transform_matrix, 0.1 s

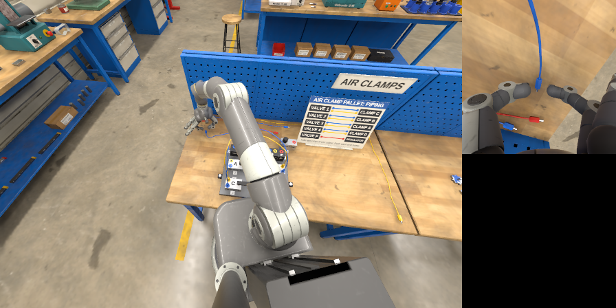R 730 176 54, -11 4 -99, -8 100 5, 26, tips 0 -26 158, 30 124 157, 0 23 160, -30 125 157. Base. Camera 8 145 890, 51 -10 -85, -19 -98 0
matrix: -0.992 -0.076 -0.105 0.730 -0.081 0.996 0.043 0.176 0.101 0.051 -0.994 0.054; gripper: 0.026; thumb: 0.000 -0.026 0.158; index: 0.030 0.124 0.157; middle: 0.000 0.023 0.160; ring: -0.030 0.125 0.157
base: 0.000 0.000 0.000

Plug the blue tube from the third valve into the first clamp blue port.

matrix: -0.992 -0.085 -0.097 0.732 -0.090 0.995 0.041 0.178 0.093 0.049 -0.994 0.053; index: 0.030 0.125 0.157; middle: 0.000 0.024 0.160; ring: -0.030 0.124 0.157
